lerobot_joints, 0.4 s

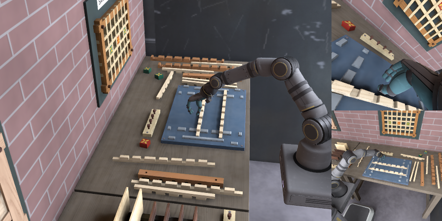R joints 48 42 22 83 -9 21 -8, 565 -271 55, 1 3 -100, 94 -34 0, 19, tips 13 23 105, 18 55 105, 3 55 106. Torso joints 521. Base. Camera 408 1294 1072, 16 -83 -54, -99 -17 -2
{"j1.pos": 47.8, "j2.pos": 41.9, "j3.pos": 21.8, "j4.pos": 83.2, "j5.pos": -9.5, "j6.pos": 21.5, "j7.pos": -7.7, "grip.pos": 24, "thumb_x.pos": 13.0, "thumb_y.pos": 23.5, "thumb_z.pos": 104.7, "index_x.pos": 17.6, "index_y.pos": 55.1, "index_z.pos": 105.4, "middle_x.pos": 3.2, "middle_y.pos": 55.2, "middle_z.pos": 105.7, "t1.pos": 521.4, "forward.pos": 0.0, "left.pos": 0.0, "turn_left.pos": 0.0}

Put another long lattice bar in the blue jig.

{"j1.pos": 7.9, "j2.pos": 36.8, "j3.pos": -11.8, "j4.pos": 89.7, "j5.pos": -12.8, "j6.pos": 18.3, "j7.pos": 38.7, "grip.pos": 23, "thumb_x.pos": 12.3, "thumb_y.pos": 23.0, "thumb_z.pos": 104.8, "index_x.pos": 17.6, "index_y.pos": 55.3, "index_z.pos": 105.4, "middle_x.pos": 3.2, "middle_y.pos": 55.1, "middle_z.pos": 105.8, "t1.pos": 521.4, "forward.pos": 0.0, "left.pos": -0.1, "turn_left.pos": 0.0}
